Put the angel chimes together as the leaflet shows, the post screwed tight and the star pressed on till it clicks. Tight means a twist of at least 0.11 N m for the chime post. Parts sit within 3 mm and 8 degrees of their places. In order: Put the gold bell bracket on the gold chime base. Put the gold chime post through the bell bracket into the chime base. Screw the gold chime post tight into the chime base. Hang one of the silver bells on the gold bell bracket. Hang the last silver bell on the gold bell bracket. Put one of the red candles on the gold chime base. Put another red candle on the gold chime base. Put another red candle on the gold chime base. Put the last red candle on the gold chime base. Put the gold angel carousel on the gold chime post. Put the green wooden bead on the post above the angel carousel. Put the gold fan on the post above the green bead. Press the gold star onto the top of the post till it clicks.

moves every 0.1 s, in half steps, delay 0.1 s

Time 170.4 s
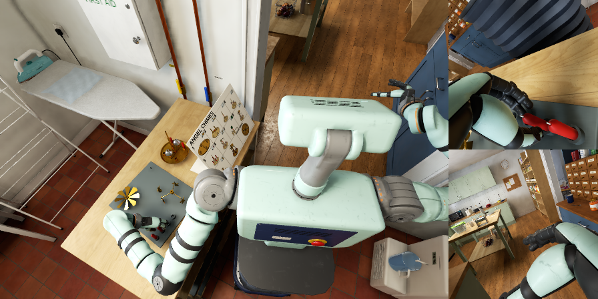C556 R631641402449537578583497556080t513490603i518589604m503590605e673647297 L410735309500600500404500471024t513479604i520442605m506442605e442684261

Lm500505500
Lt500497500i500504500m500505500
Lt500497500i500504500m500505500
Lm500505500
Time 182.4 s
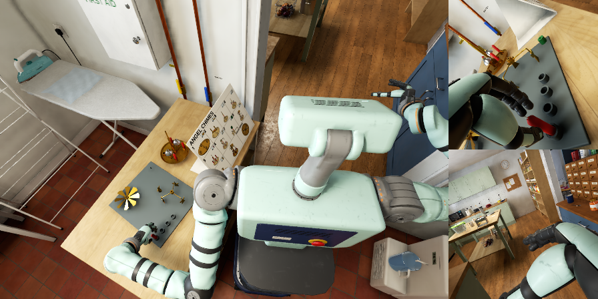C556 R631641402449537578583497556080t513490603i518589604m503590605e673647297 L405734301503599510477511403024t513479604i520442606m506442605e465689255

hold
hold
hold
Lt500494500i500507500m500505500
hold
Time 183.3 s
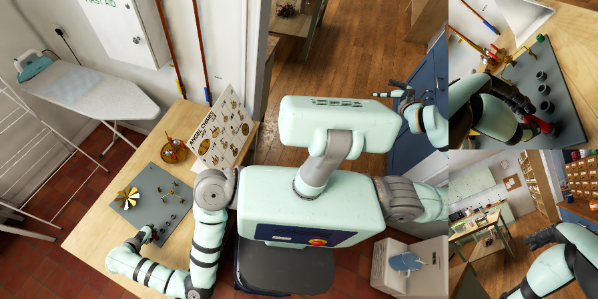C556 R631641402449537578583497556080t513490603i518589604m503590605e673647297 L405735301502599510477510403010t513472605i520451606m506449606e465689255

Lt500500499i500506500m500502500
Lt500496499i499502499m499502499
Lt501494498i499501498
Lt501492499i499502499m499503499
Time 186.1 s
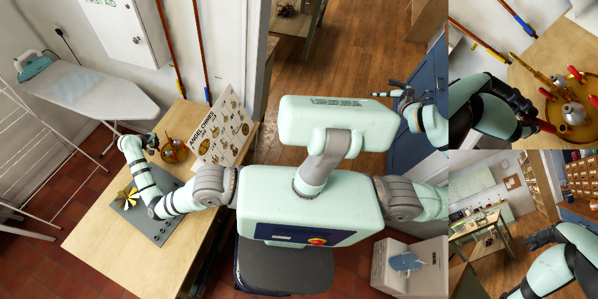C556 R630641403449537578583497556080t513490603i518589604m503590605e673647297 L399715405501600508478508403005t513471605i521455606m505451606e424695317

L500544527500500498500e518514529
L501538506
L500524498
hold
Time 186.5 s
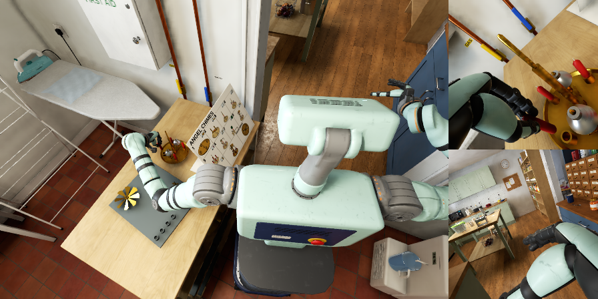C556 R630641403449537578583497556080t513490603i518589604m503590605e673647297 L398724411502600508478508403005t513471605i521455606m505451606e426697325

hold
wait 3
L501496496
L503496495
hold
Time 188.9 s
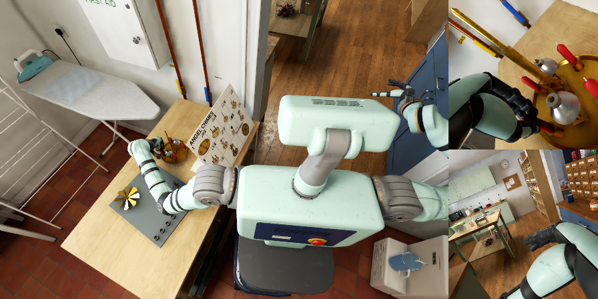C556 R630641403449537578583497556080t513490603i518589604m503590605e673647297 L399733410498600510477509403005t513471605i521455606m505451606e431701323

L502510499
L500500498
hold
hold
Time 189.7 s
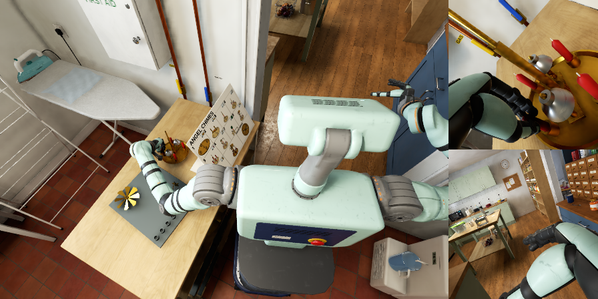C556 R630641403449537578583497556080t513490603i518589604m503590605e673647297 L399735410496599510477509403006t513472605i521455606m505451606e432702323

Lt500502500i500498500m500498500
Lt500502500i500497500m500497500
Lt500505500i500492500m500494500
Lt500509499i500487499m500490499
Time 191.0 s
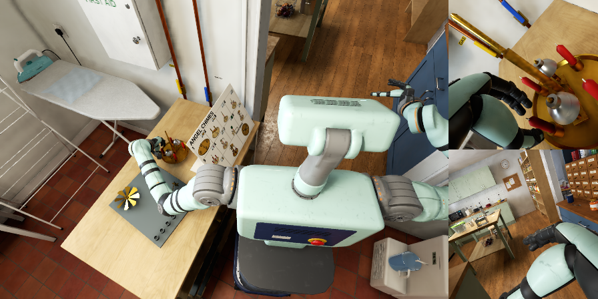C556 R630641403449537578583497556080t513490603i518589604m503590605e673647297 L399730409496599510477509403028t512481604i520440605m506440605e431701322

L531464415504492507500
L535480399506492510500e538520396
L537488394504492507500e551518395
L539490394501494504500e550506399
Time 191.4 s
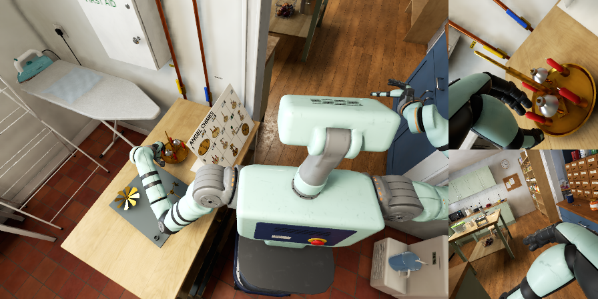C556 R630641403449537578583497556080t513490603i518589604m503590605e673647297 L405723392489599513483511402028t512481604i520440605m506440605e435703303

L538490398497494497500
L535492399492494490500
L534492397487494486500e526468410
L531494400485494484500e526464418
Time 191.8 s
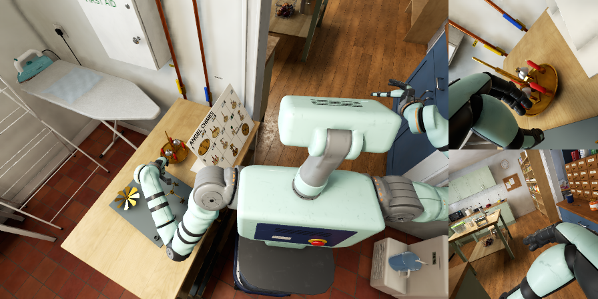C556 R631641403449537578583497556080t513490603i518589604m503590605e673647297 L413720370489599511488509401028t512481604i520440605m506440605e444702282

L527508416488494483500e531468433
L520522435489494485500e534480455
L511530464492496492500
L504530491
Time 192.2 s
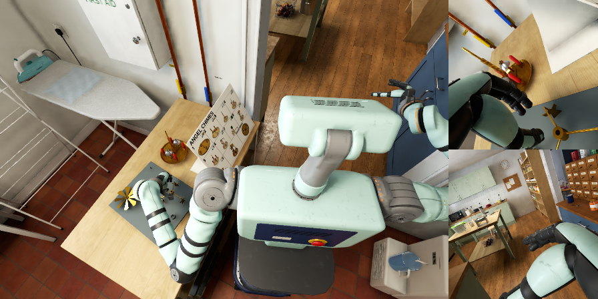C556 R631641402449537578583497556080t513490603i518589604m503590605e673647297 L419722351499600502494502400028t512481604i520440605m505440605e452696267

L500518502
hold
hold
hold
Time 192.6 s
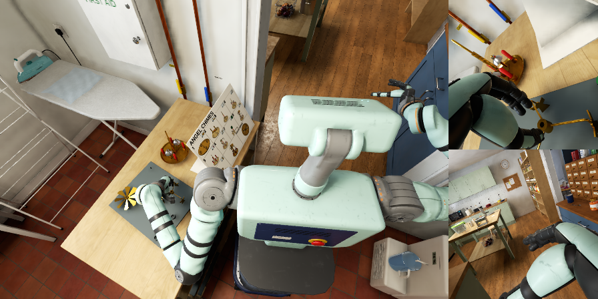C556 R631641403449537578583497556080t513490603i518589604m503590605e673647297 L420727349500600500494500400028t512481604i520440605m505440605e454697267

hold
hold
L500498502
L499498504
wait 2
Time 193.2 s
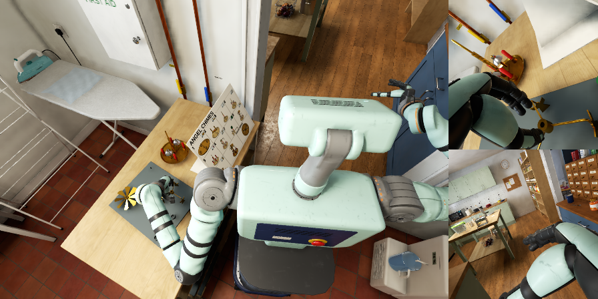C556 R631641403449537578583497556080t513490603i518589604m503590605e673647297 L420726350500600500494500400028t512481604i520440605m505440605e454697267

hold
L500516500
L500532500
L500532500e512506501
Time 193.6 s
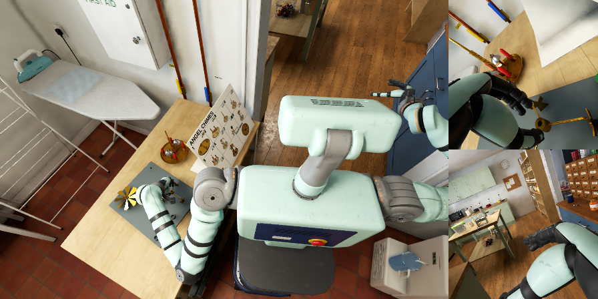C556 R631641402449537578583497556080t513490603i518589604m503590605e673647297 L420729349500600500494500400028t512481604i520440605m505440605e455698268

L500526500e499496494
L498514501e496494493
hold
L500498500
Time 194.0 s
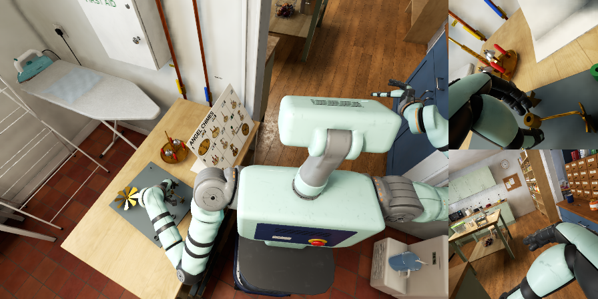C556 R631641403449537578583497556080t513490603i518589604m503590605e673647297 L420734349500600500494500400028t512481604i520440605m505440605e456698267

hold
Lt500497500i500502500m500503500
Lt500495500i500504500m500505500
Li500504500
Lt500496500i500504500m500505500
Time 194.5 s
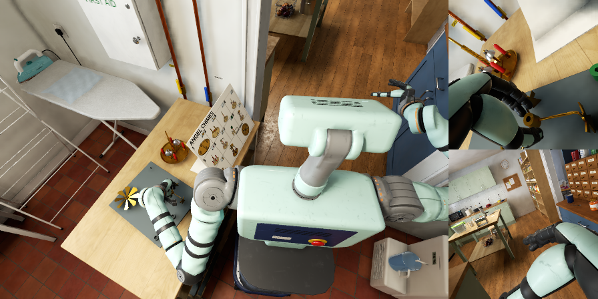C556 R631641403449537578583497556080t513490603i518589604m503590605e673647297 L420734349500600500494500400023t512478604i520442605m505443605e456698267

Lt500497500i500504500m500505500
Lt500497500i500504500m500505500
Lt500497500i500504500m500505500
Lt500497500i500505500m500505500
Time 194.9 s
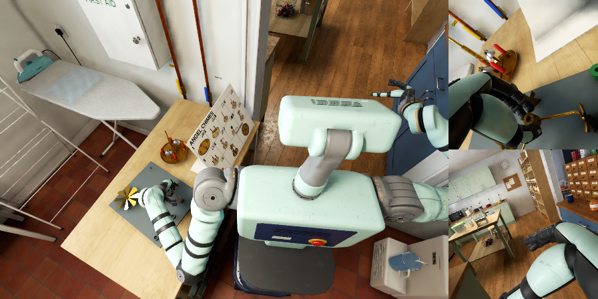C556 R631641403449537578583497556080t513490603i518589604m503590605e673647297 L420734349500600500494500400014t513474604i520447605m505449605e456698267

Lt500496500i500505500m500503500
Lt500501500i500505500m500500499
Lt500499500i500502500m500502499
Lt500495498i500501499m500504498
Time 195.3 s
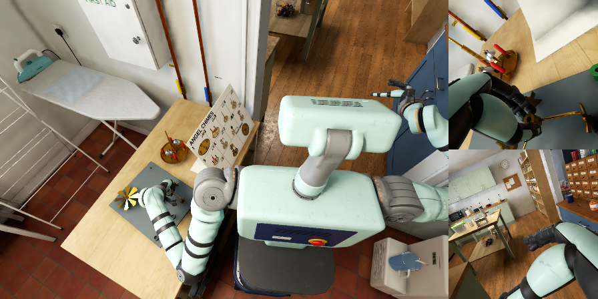C556 R631641403449537578583497556080t513490603i518589604m503590605e673647297 L420734349500600500494500400011t513475605i520451606m506451605e456698267

Lm500504499
hold
L500494502
L500476502t500495499i499502499
L497454503500498500500
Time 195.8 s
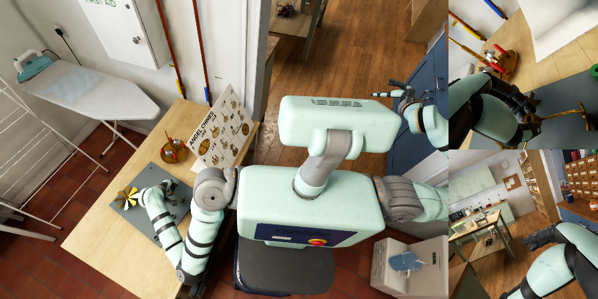C556 R631641403449537578583497556080t513490603i518589604m503590605e673647297 L420734349500600500494500400010t513473604i520451605m506451605e456698267

L491432518503498503500
L487416538507498506500e448482512
L479424561510496509500i500502500e444496536
L472440580514496512500t501494499e447510557
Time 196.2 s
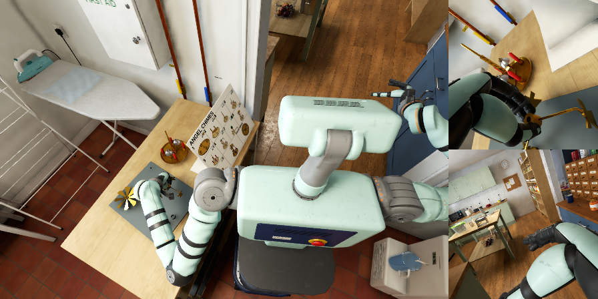C556 R631641402449537578583497556080t513490603i518589604m503590605e673647297 L418720354497600502496502400009t513473604i520451605m506452605e447693267

L469450591515496514500m499504499e450514570
L469452593513496514500e450512576
L469452593510498509500e443502583
L467452593505498503500e437488589
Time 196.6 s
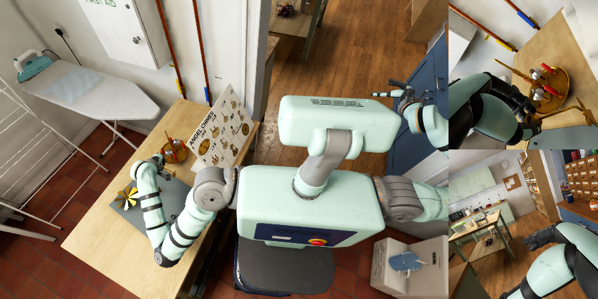C556 R631641403449537578583497556080t513490603i518589604m503590605e673647297 L411708373488599512498511401009t513473605i520451605m505452606e435695281

L465452592499496498500e431470594
L464450594492496492500e430454600
L464452594488498489500
L471452594486496488500t499495498
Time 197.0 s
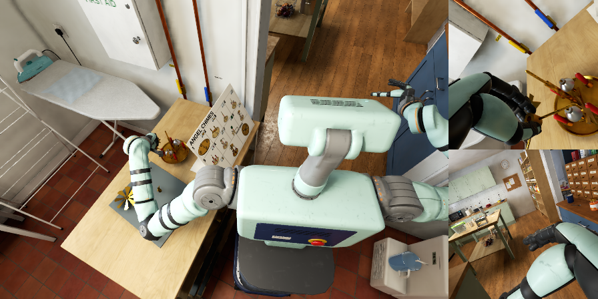C556 R630641403449537578583497556080t513490603i518589604m503590605e673647297 L404698393490599510500510400009t514473605i520451605m505452606e420689302

L495454587488496489500
L525462574492496490500e480456580
L551486545496496493500e499488547
L564510518
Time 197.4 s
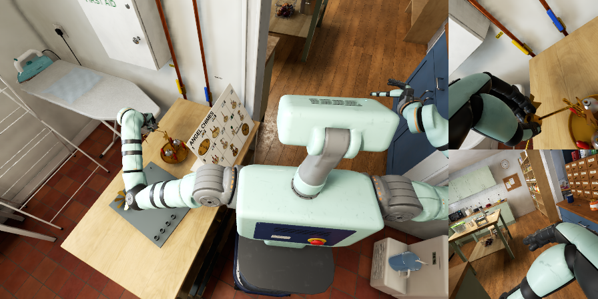C556 R630641403449537578583497556080t513490603i518589604m503590605e673647297 L403690412499600500503500400009t513473604i520451605m505452606e411675323

L544524505502498500500
L515526498
L503516497
hold
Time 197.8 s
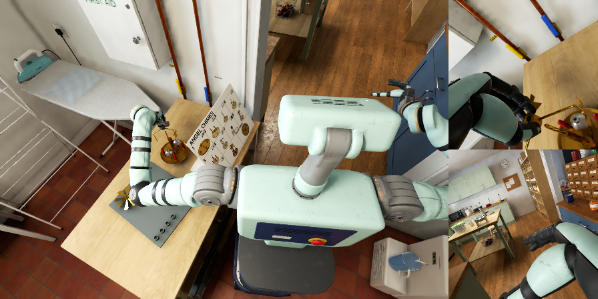C556 R631641403449537578583497556080t513490603i518589604m503590605e673647297 L412694415500600500505500400009t513473604i520451605m505452606e413678324

hold
hold
hold
L500496498
Lt498495499
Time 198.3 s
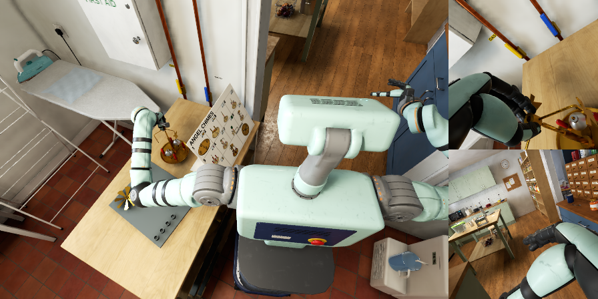C556 R630641403449537578583497556080t513490603i518589604m503590605e673647297 L412695415500600500505500400009t513473604i520451605m505452606e413679324

L501496496
hold
hold
L500496498
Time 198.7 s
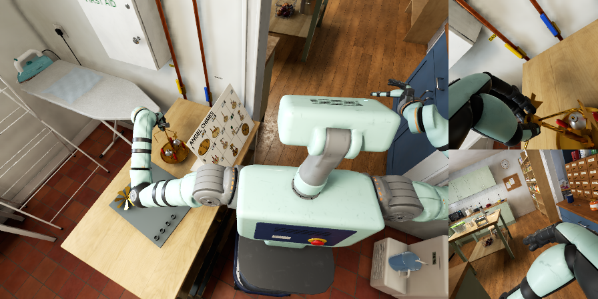C556 R630641403449537578583497556080t513490603i518589604m503590605e673647297 L412695414500600500505500400009t512473604i520451605m505452606e413679324

hold
L500498498
L502504499503500503500
L504508499505500505500
L502510500
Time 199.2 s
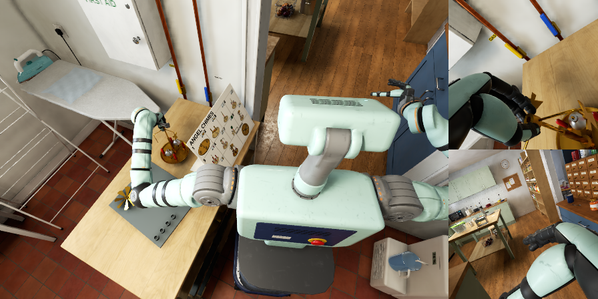C556 R630641403449537578583497556080t513490603i518589604m503590605e673647297 L412696414499600501505501400009t512473604i520451605m505452606e413680324

L502514500501500502500
L502520499
L500526498
L500530498502500500500
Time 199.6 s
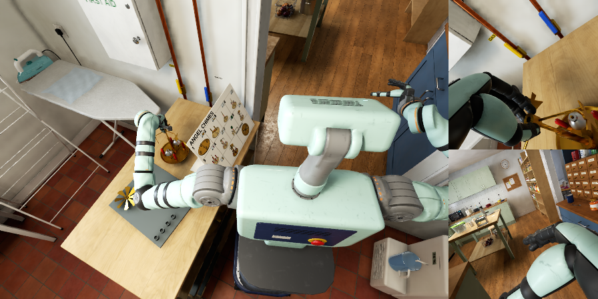C556 R630641403449537578583497556080t513490603i518589604m503590605e673647297 L412700415497600503505503400009t512473604i520451605m505452606e415683323

L500534498t501494499m500504498
L500536498501500502500
L500532498e518526494
L500528498
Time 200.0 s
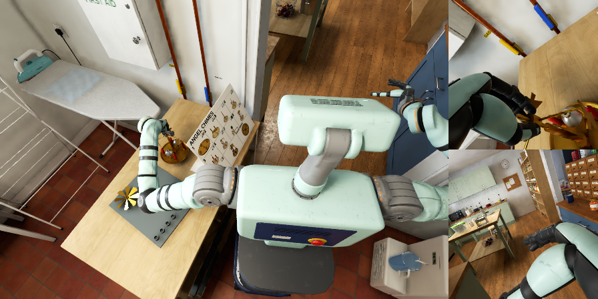C556 R630641403449537578583497556080t513490603i518589604m503590605e673647297 L412708415496600503505504400009t512473605i520451605m505452606e418687321

L502518499
L500506498
hold
hold
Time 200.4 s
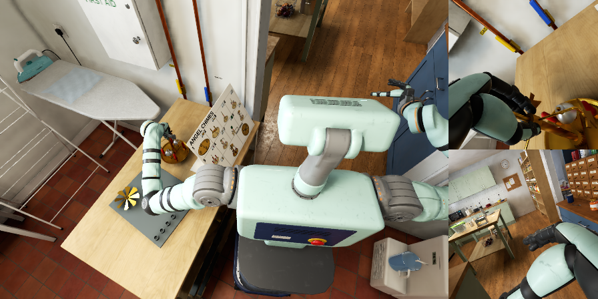C556 R630641403449537578583497556080t513490603i518589604m503590605e673647297 L412712415496600504505504400009t513473605i520451605m505452606e420690320

Lt500496499m500503499
Lt500499500i500501500m500501500
Lt500501500i500499500m500499500
Lt500501500i500498500m500499500
